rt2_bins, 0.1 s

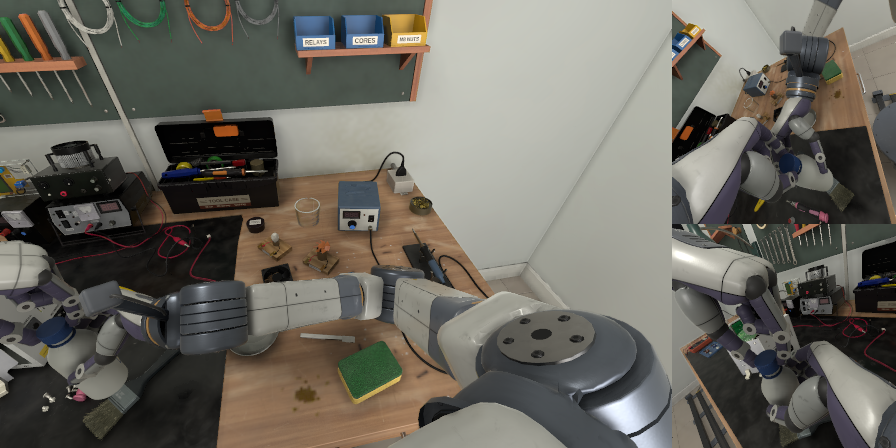R 471 90 936, 12 83 -55, 99 -12 4, 42, tips 15 17 124, 20 74 125, 4 75 125, -12 72 121, -27 70 109. L 472 88 1000, 0 1 -100, -1 100 1, 11, tips 16 -29 124, 15 -65 125, 7 -45 62, -10 -43 56, -22 -42 51. Base. Camera 115 -54 1317, 59 -48 -65, -63 -77 0

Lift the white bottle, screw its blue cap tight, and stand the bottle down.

0 128 128 128 128 128 128 183 128 128 128 128 128 128 128 128 128 128 128 128 128 128 128 127 128 128 129 129 99 255 128 128 128 128 128 128 128 128 128 128 128 128 128 128 128 128 128 128
